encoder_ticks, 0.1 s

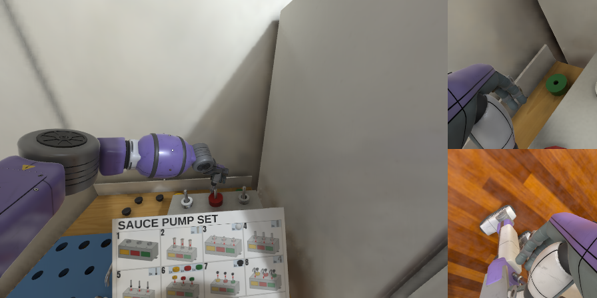R joints -11 29 -46 52 8 21 -152, -28 -214 491, 75 43 -51, -60 12 -79, 30, tips 15 25 124, 21 69 125, 4 69 126, -12 70 122. L joints 120 32 -114 79 68 -43 54, 655 137 927, 0 0 -100, -99 15 0, 67, tips 5 -7 123, 24 -89 125, 6 -89 126, -10 -40 66. Torso joints 440. Base. Camera 173 19 1354, 88 17 -45, 20 -98 0
1924,2382,1529,2634,2135,2292,322,30,15,25,124,21,69,125,4,69,126,-12,70,122,3412,2416,754,2950,2817,1554,2658,67,5,-7,123,24,-89,125,6,-89,126,-10,-40,66,440,0,0,2048

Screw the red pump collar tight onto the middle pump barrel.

1924,2382,1530,2633,2135,2294,321,30,15,25,124,21,69,125,4,69,126,-12,70,122,3409,2393,761,2970,2782,1533,2715,66,17,-9,124,24,-90,125,6,-89,126,-10,-40,65,440,0,0,2048
